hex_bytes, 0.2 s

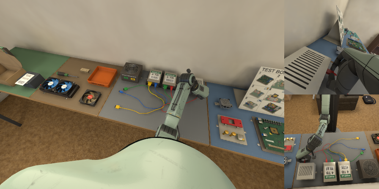R 410 705 520, 11 96 26, 96 -4 -27, 2, tips 21 40 129, 24 69 132, 8 54 76, -13 52 67. Base. Head 23 54. Camera 743, 0 81 59, 100 0 0

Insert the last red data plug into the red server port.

7E18037FD80D7EC7BCFFF7FA7A48417F085983F800800800800800800800800800800800
